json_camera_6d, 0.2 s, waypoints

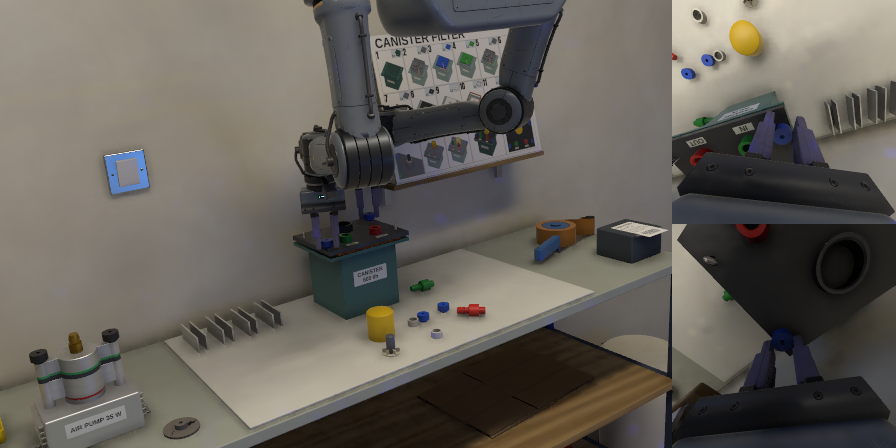R 81 -29 1748, 9 96 28, -100 10 -1, 27. L -19 39 1540, 10 96 27, -99 10 -1, 27. Base. Camera 651, -9 -96 -27
{"right": {"position": [0.081, -0.029, 1.748], "rotation": [0.038, 0.274, -0.961, -0.995, 0.099, -0.011], "gripper": 0.027}, "left": {"position": [-0.019, 0.039, 1.540], "rotation": [0.037, 0.263, -0.964, -0.995, 0.102, -0.011], "gripper": 0.027}, "base": [0.000, 0.000, 0.000]}

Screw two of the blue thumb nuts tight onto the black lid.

{"right": {"position": [0.081, -0.028, 1.739], "rotation": [0.045, 0.348, -0.937, -0.995, 0.101, -0.010], "gripper": 0.027}, "left": {"position": [-0.020, 0.036, 1.550], "rotation": [0.038, 0.265, -0.963, -0.995, 0.099, -0.012], "gripper": 0.027}, "base": [0.000, 0.000, 0.000]}
